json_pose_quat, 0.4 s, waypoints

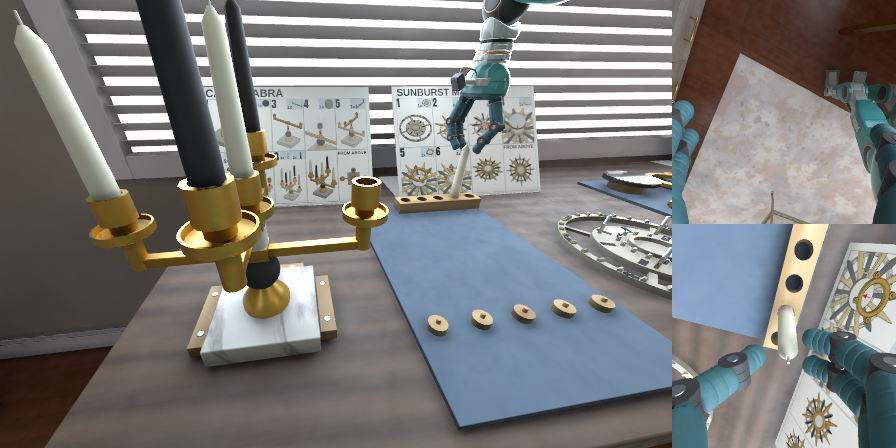R 480 -598 160, 0 1 -100, 99 -13 0, 27, tips 0 -22 145, 12 22 146, -12 22 147. L 221 468 396, 0 0 -100, 0 -100 0, 126, tips 0 75 145, 12 -74 147, -12 -74 147. Base. Head -34 30. Camera 182 -50 278, 72 -48 -50, -56 -83 0
{"right": {"position": [0.480, -0.598, 0.160], "rotation": [0.001, -0.751, -0.661, -0.003], "gripper": 0.027, "thumb": [0.000, -0.022, 0.145], "index": [0.012, 0.022, 0.146], "middle": [-0.012, 0.022, 0.147]}, "left": {"position": [0.221, 0.468, 0.396], "rotation": [0.000, -1.000, -0.001, -0.001], "gripper": 0.126, "thumb": [0.000, 0.075, 0.145], "index": [0.012, -0.074, 0.147], "middle": [-0.012, -0.074, 0.147]}, "base": [0.000, 0.000, 0.000], "head": [-0.592, 0.523]}

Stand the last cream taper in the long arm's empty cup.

{"right": {"position": [0.481, -0.597, 0.112], "rotation": [0.000, -0.750, -0.661, -0.001]}}
